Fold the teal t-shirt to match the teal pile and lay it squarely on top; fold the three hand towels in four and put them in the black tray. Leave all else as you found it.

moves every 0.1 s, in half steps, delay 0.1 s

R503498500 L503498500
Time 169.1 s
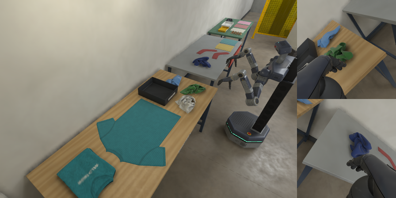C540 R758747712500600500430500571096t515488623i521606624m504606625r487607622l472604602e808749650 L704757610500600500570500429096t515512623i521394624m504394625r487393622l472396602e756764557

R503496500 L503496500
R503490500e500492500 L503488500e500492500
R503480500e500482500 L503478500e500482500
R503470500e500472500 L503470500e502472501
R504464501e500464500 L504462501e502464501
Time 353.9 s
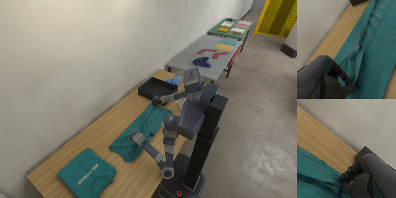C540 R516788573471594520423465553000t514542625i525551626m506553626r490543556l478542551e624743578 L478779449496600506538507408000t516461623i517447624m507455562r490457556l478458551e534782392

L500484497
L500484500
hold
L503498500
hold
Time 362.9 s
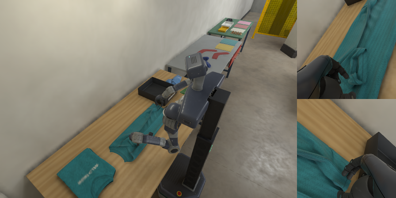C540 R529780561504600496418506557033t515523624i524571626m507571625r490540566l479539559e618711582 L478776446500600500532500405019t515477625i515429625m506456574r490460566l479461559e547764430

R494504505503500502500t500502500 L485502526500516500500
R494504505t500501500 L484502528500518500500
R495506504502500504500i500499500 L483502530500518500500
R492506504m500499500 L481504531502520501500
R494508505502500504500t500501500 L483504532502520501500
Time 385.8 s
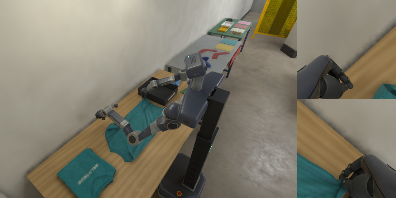C540 R490780591501600503418499557000t520552620i526559627m505539618r490543556l478541551e588707585 L403765499492599506573510432000t508450621i519458622m507456569r490459562l478460556e480735425

Lm500500499r500500499l501500499
Lt504503502
Li501495503
Lt502504502i502495503
Lt502514504i500482506m500502506
Lt501532506i503466507m498495531r500500501l500500501
Lt499540503i506453502m498470550r500500502l500500502
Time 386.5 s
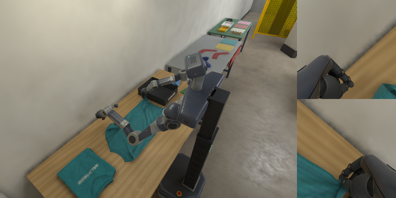C540 R491780591501600503418499557000t520552620i526559627m505539618r490543556l478541551e588707585 L403765499492599506573510432000t509451621i521455624m506456569r490459561l479460555e480735425

Lt503542499i505460498m497441545r500502503
Lt503533496i502475497m499450523r500501503l500500502
Lt504520497i500487497m504469504
Li499491497m503488499r500500502l500500502
Lt501503499m502494499r500500502
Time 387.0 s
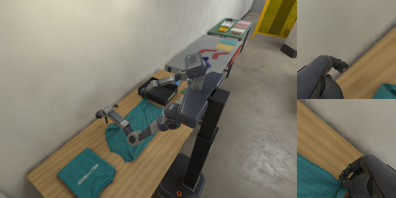C540 R491780591501600503418499557000t520552620i526559627m505539618r490543556l478541551e588707585 L403765499492599506573510432094t513509623i525400626m504400626r490460564l478460558e480735425

Lt501501500l500501501
L505498496t501496501i499504501m500504500l501501501
L512500487498500499500
L521502476498502496500t501491501i499508501m500505500
L525502471496502495500m500505500
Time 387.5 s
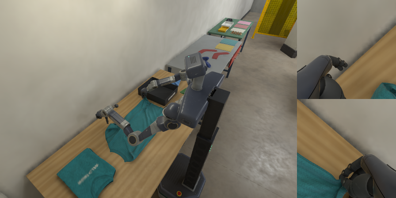C540 R491780591501600503418499557000t520552620i526559627m505539618r490543556l478541551e588707585 L403765498492600506573510432096t514510624i524397625m506397625r490460566l479461560e481736424

L523500473t500494500i500504500m500510500
L523500473495502496500t500495500i500504500m500505500
L525502474496502495500t500494500i500509500m500508500
L525502474496502495500t500494500i500509500
L523502473496502495500t500490500i500507500m500509500
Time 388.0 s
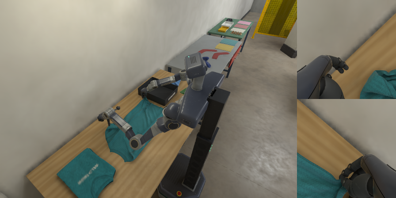C540 R491780591501600503418499557000t520552620i526559627m505539618r490543556l478541551e588707585 L410766490496600503572505431076t515499624i524408626m506407625r490460566l479461560e484740420

L523500473496502495500t500494500i500504500m500505500
L522500474t500495500i500504500m500505500
L514500485498500499500t500496500i500504500m500505500
L506500495498500499500i500501500m500501500
Lt501488499i500505499m500505499r500499498l500500498
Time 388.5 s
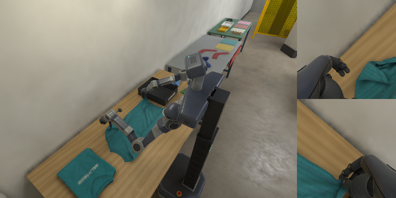C540 R491780591501600503418499557000t520552620i526559627m505539618r490543556l478541551e588707585 L415767484500600500571501430056t515489624i524417626m506418625r490460566l479461560e487743416

L500498500t500497500i500502500m500502500r500499499l500500499
L502500501500502500500i500502500m500502500l500500501
L508506509500510500500r500500501l500500501
L514514518500520500500t500501500
L516522525500528500500t500495500i500503500m500502500
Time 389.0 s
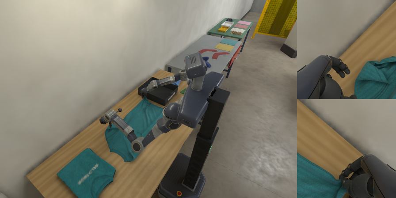C540 R491780591501600503418499557000t520552620i526559627m505539618r490543556l478541551e588707585 L416767485500600500569500428048t515484624i524421625m506421625r490460566l479461560e487742416

L518526526500530500500t500497500i500504500m500504500
L518528526502532501500t500495500i500503500m500502500
L516532522502534501500t501488498i500506499m500506499r500500497l500500497
L514536518500536500500t500499500i500501500m500501500r499500500l501500500e488490509
L512536514500536500500t500494499i500505499m500504499r500500499l500500499
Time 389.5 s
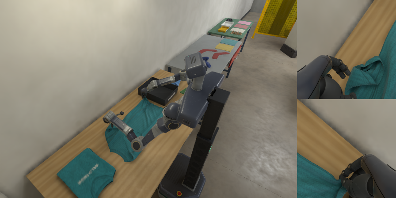C540 R491780591501600503418499557000t520552620i526559627m505539618r490543556l478541551e588707585 L420774491500600500548500412040t515479624i524424625m506424625r490460566l479461559e487742419

L508538509501534498500t499502501i500503501m500503501r500500502l500500502
L505538504501530498500t500496500i500502500m500502500r500500501l500500501
L503538502500518500500t501487497i499506499m500506499r500500498l500500498
L503538500t500502500i500501500m500501500r500500501l501500500
L504534498i500499501r500500501
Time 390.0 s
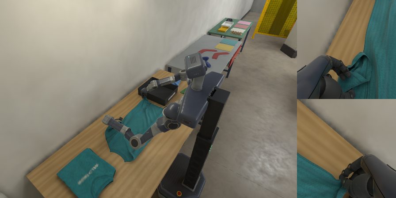C540 R490780591501600503418499557000t520552620i526559627m505539618r490543556l478541551e588707585 L422786494500600500518500402025t516470623i523431625m506430624r490460565l478461559e484740422

L501528498t499509502
L501516498
hold
hold
Li500499500
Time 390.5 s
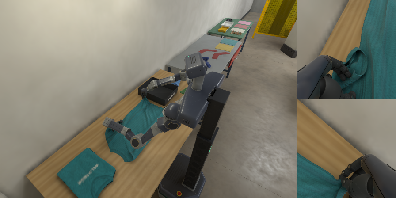C540 R491780591501600503418499557000t520552620i526559627m505539618r490543556l478541551e588707585 L422792494500600500518500402032t515477624i523430626m506430625r490460566l479461559e485742423

Lt500498500i500501500
Lm500501501
L502500501t500497500i500503500m500503501
Lt500493499i500504499m500503499r500500499
L502500501t500497500i500503500m500504500r500500499
L502500501t501492498i500505499m500505499l500500499
Lt502483495i499509498m500509497r500500497l500500498
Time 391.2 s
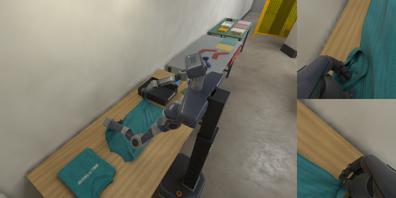C540 R491780591501600503418499557000t520552620i526559627m505539618r490543556l478541551e588707585 L422792495500600500518500402022t515471624i523434625m506434625r490460566l479461559e485741423

L502498501t503475491i498513496m500512495l500500497
Li499511496m500510496r500500497
L500498503i499508498m500506498r500500497l501499498
Lt501488495m499505498r500500497l501499498
L500498503t501487494i499510497m499506498r500500497l501499498
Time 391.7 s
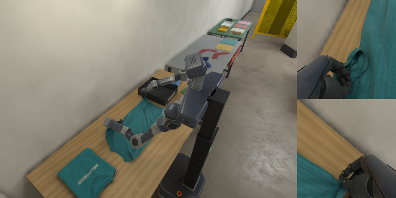C540 R491780591501600503418499557000t520552620i526559627m505539618r490543556l478541551e588707585 L422792496500600500518500402000t517455620i523442624m506445622r490460561l479460556e485741424

L500498503t501486494i499511496m499507498r500499497l500500498
Lt501485493l500500498
Li498511496m500506498r500499498l500500498
L503500500t501484493i498512496m500506498r500499498l500499498
hold
Lt501483493i497512496r499499499l500499499
Li497513495m500506497r499499499
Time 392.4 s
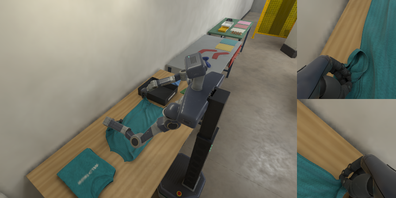C540 R491780591501600503418499557000t520552620i526559627m505539618r490543556l478541551e588707585 L421792496500600500518500402000t517455621i524443625m505449622r490458556l478459551e485741424

Lt501482492r500498499
Li497514495m500507497
Lt501482491
hold
Lt501481491i497515494
L500496500m500504498
L494486501500496500500
L489476502500494500500m500505498
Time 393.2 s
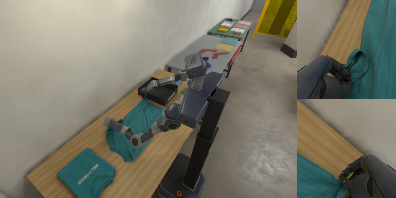C540 R491780591501600503418499557000t520552620i526559627m505539618r490543556l478541551e588707585 L421792496500600500518500402000t517455622i524443625m505452621r490457556l478458551e485741424

L486470502502494501500i497516494
L488470503502494501500t501481490
L486470502500494500500t501480490
L486468502m500504498
L489470502500496500500
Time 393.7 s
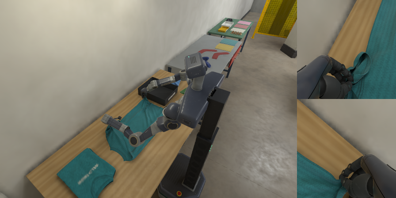C540 R491780591501600503418499557000t520552620i526559627m505539618r490543556l478541551e588707585 L417785497500600500523500403000t517454622i525444626m505454621r490457556l478458551e482738425

L489474502500494500500
L494484501i495516494
hold
hold
Lt502479490i497517493
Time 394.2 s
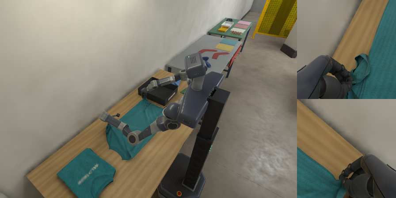C540 R491780591501600503418499557000t520552620i526559627m505539618r490543556l478541551e588707585 L415780498501600500526500404000t517454622i524444626m506454621r490457556l478458551e480735426

hold
Lm499505498
hold
hold
hold
hold
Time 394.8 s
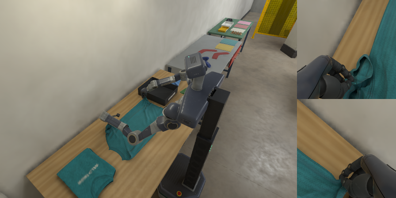C540 R491780591501600503418499557000t520552620i526559627m505539618r490543556l478541551e588707585 L415780498501600500526500404000t516450621i525444626m504456620r490457556l478458551e480735426

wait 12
L507510498
L511524496500502500500
L512530494500504500500e506506495
L512528494
L513528492500502500500
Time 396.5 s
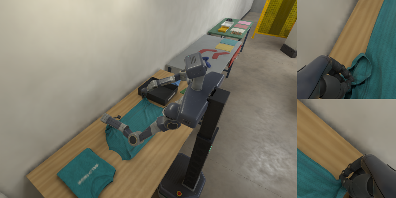C540 R491780591501600503418499557000t520552620i526559627m505539618r490543556l478541551e588707585 L416784497501600500525500403000t516450621i525444626m504456620r490457556l478458551e481737425

L512526494
L508516496500502503500
hold
L503498500500500500500
hold
Lt502483491
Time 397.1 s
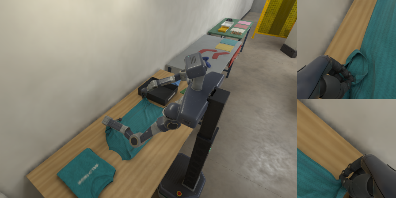C540 R491780591501600503418499557000t520552620i526559627m505539618r490543556l478541551e588707585 L418790496500600500523500403000t516450621i525444626m504456620r490457556l478458551e484740424

Lt501490495i496512495m501499500r499501502l500501501
L502498501t500503501i498504498m501493503r500502505l501502506
L500498503t499515503i499496499m501484505r500504507l501502505
L500498503t499515504i499499499m501487505r500502507l500501503
Lt498523504i499494499m501484504l500500502
L502498501t499512501r500499503
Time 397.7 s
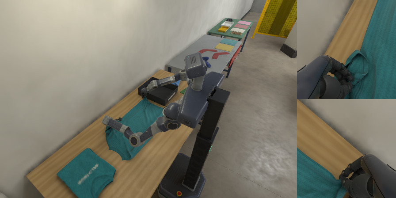C540 R491780591501600503418499557000t520552620i526559627m505539618r490543556l478541551e588707585 L418790497500600500523500403002t516460623i524442625m506444624r490460563l479461556e483739425

Lt500504500i500496500l500500502
Lr500500501
Ll500500502
Lt500502500i500497500m500497500l501500501
Ll501500501
hold
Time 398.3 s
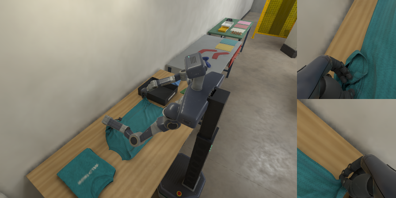C540 R491780591501600503418499557000t520552620i526559627m505539618r490543556l478541551e588707585 L418790497500600500523500403021t515471625i524435625m506435625r490460566l479461559e483739425

Lm500499500
Lt500504500i500497500m500496500
L503494500
L503488500i500497500m500497500
L501486498t500503500i500496500m500497500
L501484498t500503500m500497500
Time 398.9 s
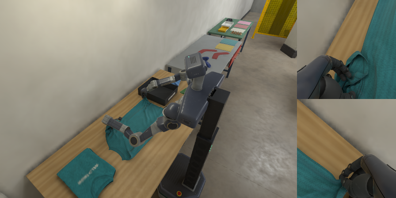C540 R491780591501600503418499557000t520552620i526559627m505539618r490543556l478541551e588707585 L418788498500600500523500403031t515476625i524430625m506430625r490460566l479461559e483739425

L502482497500496500500
L505480494500492500500t500502500i500499500m500498500
L506478489500492500500m500499500
L507474488500494500500i500499500m500499500
L509472484500494500500
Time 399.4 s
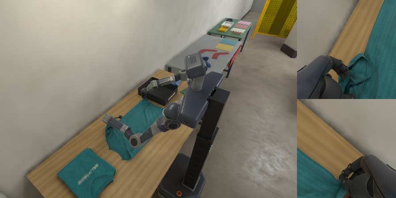C540 R491780591501600503418499557000t520552620i526559627m505539618r490543556l478541551e588707585 L419783496500600500528500404037t515479625i524427625m506427625r490460566l479461559e483739423

L510470483500492500500t500501500i500499500m500499500
L512468481500492500500
L512468481500494500500
L507478488500496500500
hold
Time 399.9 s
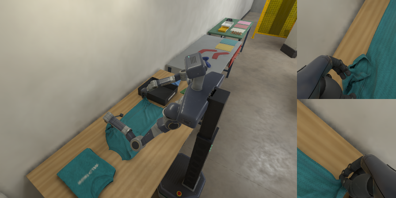C540 R491780591501600503418499557000t520552620i526559627m505539618r490543556l478541551e588707585 L421775491500600500534500406039t514480624i524426625m506426625r490460566l479461559e485741418

hold
hold
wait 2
L503496500
hold
hold
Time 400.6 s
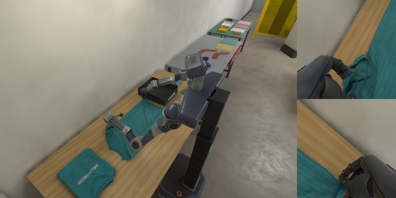C540 R491780591501600503418499557000t520552620i526559627m505539618r490543556l478541551e588707585 L421775491500600500535500406039t514480624i524426625m506426625r490460566l479461559e485741418

hold
L510502503502490501500t501497500i500501500m500501500
L519506504503478502500t501491498i500504499m500504499r500500498l500500499
L526512505503472502500t500495500i500505500m500505500r499500500l500501500
L528514506505470504500t500497500m500504500r500500501l500500501e535530494
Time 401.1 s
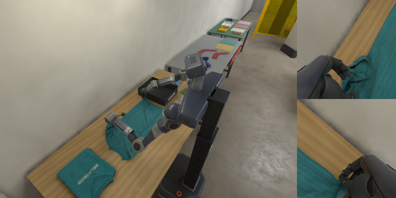C540 R490780591501600503418499557000t520552620i526559627m505539618r490543556l478541551e588707585 L423775492499600501542501409034t515476624i524428625m506427625r490460566l479461559e488744417

L528520509506468505500t500499501i500503501m500504501r500500501l500500501e541532496
L527524508506466505500t500497500i500504500m500504500
L527528508505466504500t500496500i500505500m500505500
L524530508505470504500t500496500i500506500m500505500
L522532507506474505500t500496500m500504500
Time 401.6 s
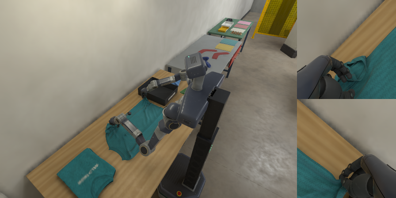C540 R491780591501600503418499557000t520552620i526559627m505539618r490543556l478541551e588707585 L430782494495600505568508427022t515471624i524434625m506435625r490460566l478461560e501753417

L521534506505478506500t500495499i499503499m500503499r500500499l500500499
L518534503504482505500t501487496i499507498m500507497r500500497l501500497
L513530502502486504500t500499500i500502500m500501500r500499500l501500500
L507518500500492503500t500495498i500503499m500503499r500500499l500500499
L504506498500496500500t499507502i501497501m500497502r500500501l500500501
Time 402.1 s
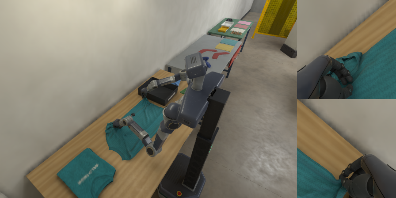C540 R491780591501600503418499557000t520552620i526559627m505539618r490543556l478541551e588707585 L435791496489599508581514443006t516462623i523442625m506441624r490460565l479461559e512759420

L501500498t500505502m500498501r500500501l500500501
hold
Li500499500
hold
hold
L500500497
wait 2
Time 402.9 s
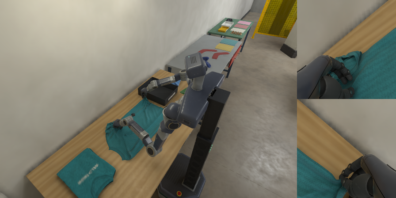C540 R491780591501600503418499557000t520552620i526559627m505539618r490543556l478541551e588707585 L434792496489599508582513444013t515467625i524439625m506439625r490460566l479461560e513760420

hold
hold
L489498504502500501500
L478498509
L473498509500500503500
L472500511
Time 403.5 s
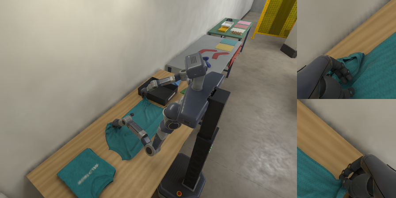C540 R491780591501600503418499557000t520552620i526559627m505539618r490543556l478541551e588707585 L432792497488599508582514444013t515467625i524439625m506439625r490460566l479461560e510759420

L472498511503500502500
L474498511t499499499
L474500508500500503500t499498499
L473498509500500503500
L473498509503500502500
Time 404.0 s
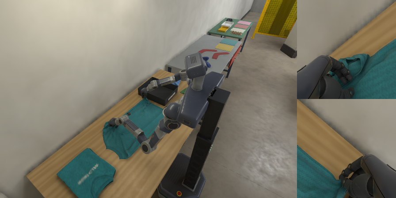C540 R491780591501600503418499557000t520552620i526559627m505539618r490543556l478541551e588707585 L423792501487599509581516444013t515467624i524439625m506439625r490460566l479461560e503755422

L472500507503500502500
L472500507502500504500
L472498507502500504500t500501500
L472496507502500504500e475482506
L472498507502500504500
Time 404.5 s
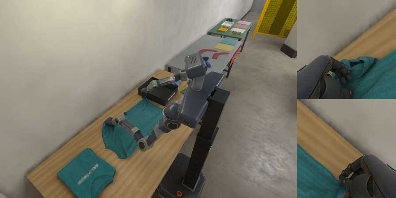C540 R491780591501600503418499557000t520552620i526559627m505539618r490543556l478541551e588707585 L415792504484598511581519444012t515467624i524439625m506439625r490460566l479461560e498752425

L472500507502500504500
L472500507503500502500t501498500i500501500m500501500
L472498507503500502500t501493498i499503499m500503499r500500498l500500498
L472498507502500504500t501491498i499504499m500504499r500500497l501500497
L472498507502500504500t500494498r500500497
